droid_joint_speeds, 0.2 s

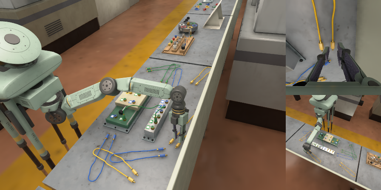R joints -34 115 130 40 28 82 -68, 904 148 59, 10 -27 -96, 95 -26 17, 24. Torso joints 591. Base. Camera 1082 -490 893, -38 68 -63, 90 42 -9

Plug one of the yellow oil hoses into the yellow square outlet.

[-0.12, -0.27, -0.52, -0.01, 0.50, 0.01, -0.08, 0.80, -0.004, 0.000, 0.000, 0.00]
